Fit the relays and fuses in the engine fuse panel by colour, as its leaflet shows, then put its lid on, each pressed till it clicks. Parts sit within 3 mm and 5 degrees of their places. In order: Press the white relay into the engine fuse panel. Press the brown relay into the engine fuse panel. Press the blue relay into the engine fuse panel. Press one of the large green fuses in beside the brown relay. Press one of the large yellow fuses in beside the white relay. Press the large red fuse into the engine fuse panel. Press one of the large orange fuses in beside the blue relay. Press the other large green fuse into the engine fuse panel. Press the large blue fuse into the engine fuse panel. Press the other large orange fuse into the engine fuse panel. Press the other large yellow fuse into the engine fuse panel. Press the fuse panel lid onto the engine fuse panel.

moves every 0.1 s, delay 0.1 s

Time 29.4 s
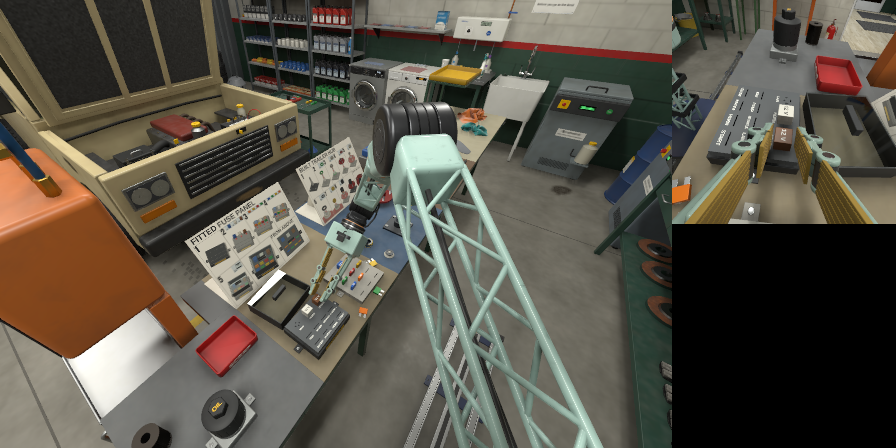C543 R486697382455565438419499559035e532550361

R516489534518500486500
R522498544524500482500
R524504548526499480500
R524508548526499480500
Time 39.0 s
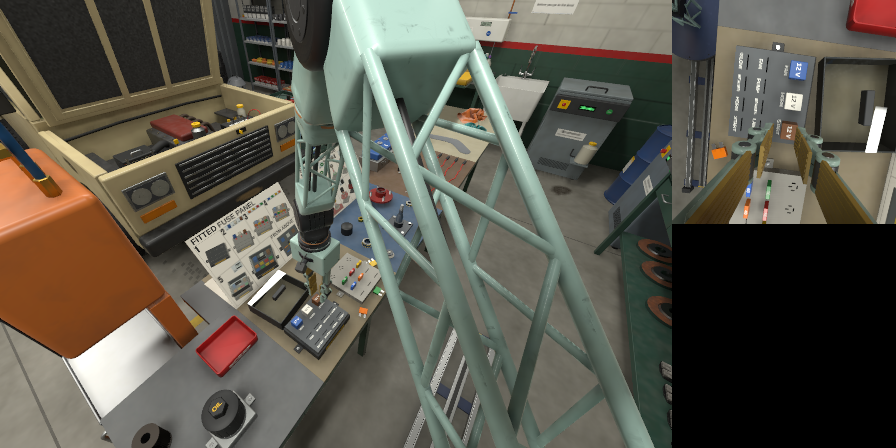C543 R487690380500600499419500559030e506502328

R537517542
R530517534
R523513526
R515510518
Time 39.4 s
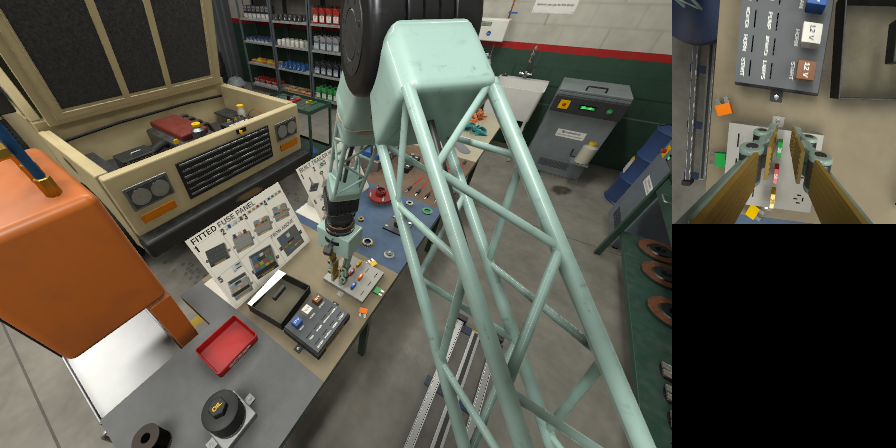C543 R503696398499600498419501559021e518512339

R510507510
R504504504
hold
hold
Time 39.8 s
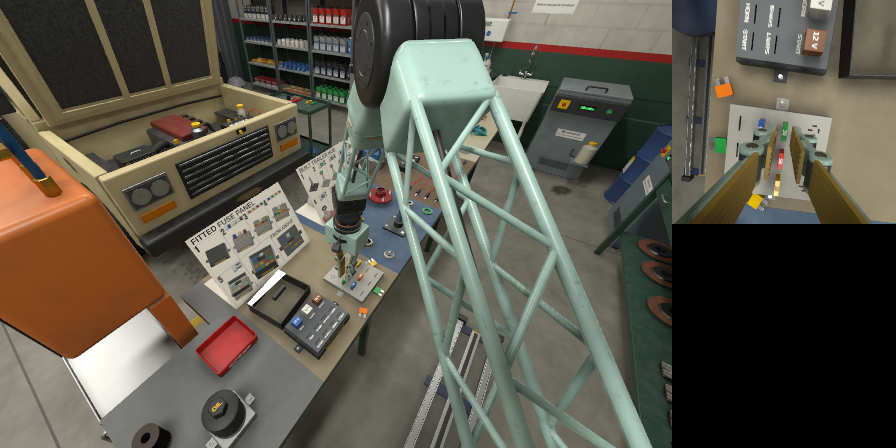C543 R508699403500600499419500559021e521515342

hold
R499504500
R499509500
R500514500
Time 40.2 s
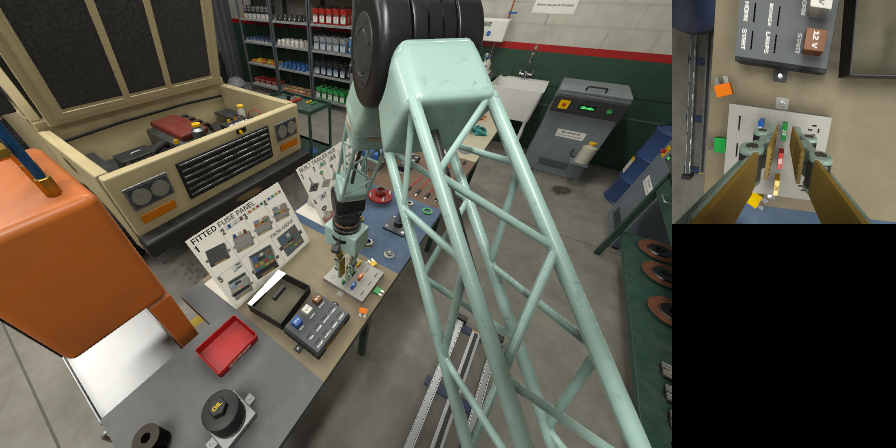C543 R507700403500600500419500559021e521515342

R500514501
R500511501
R500507500
R500503499
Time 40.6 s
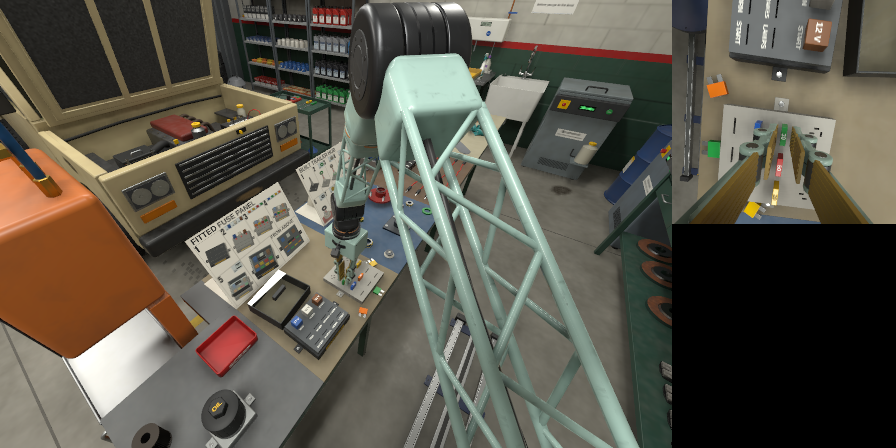C543 R507705403500600500419500559021e520520344

hold
hold
R500500500501499500479
hold
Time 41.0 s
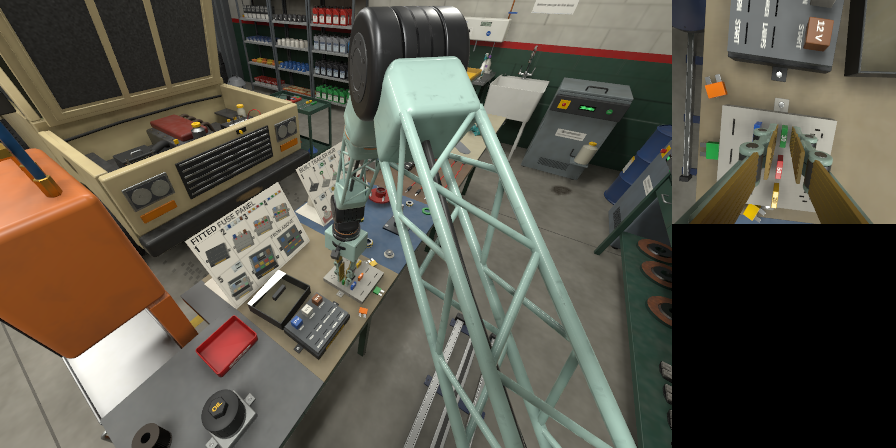C543 R507706403500600500419500559021e520520344

R500500500500500500500
hold
hold
hold
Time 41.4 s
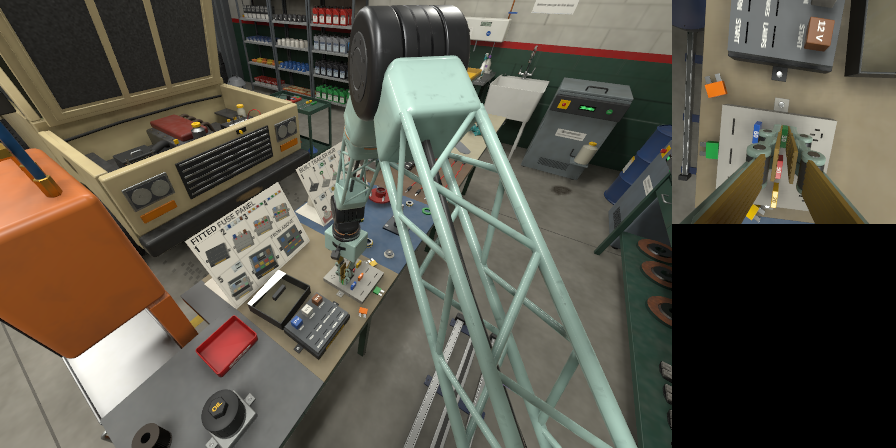C543 R507706403500600500419500558008e520520344

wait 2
R500494500
R500488499
R498481496
R496479490
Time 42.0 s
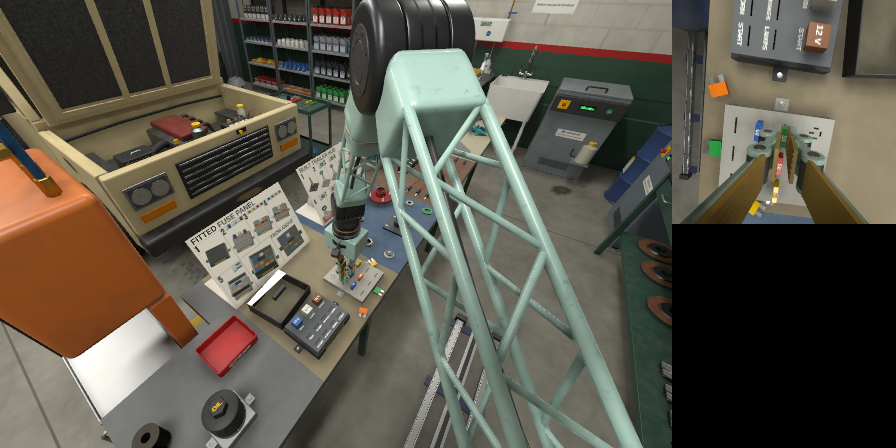C543 R507703403500600501419500558008e520518343

R489480474
R483485457
R479490449
R479494449
